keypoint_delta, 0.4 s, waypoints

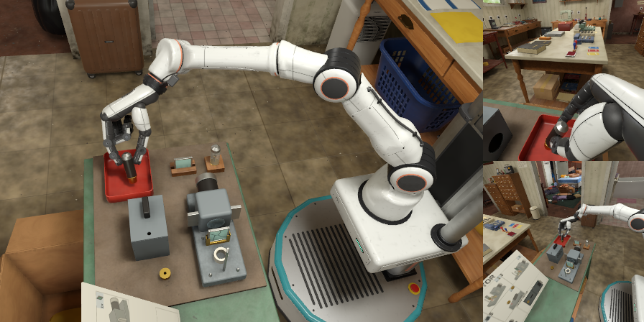R -213 800 613, 7 79 -61, -98 -6 -19, 12, tips 22 41 177, 22 85 178, 10 64 89, -14 61 80, -31 59 72. Base. Camera 893, 9 78 62, 99 -11 0

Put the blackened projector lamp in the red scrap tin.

R497514515488500497511502502t501507499i500495499m500499503r500500502l501499502 B500500500
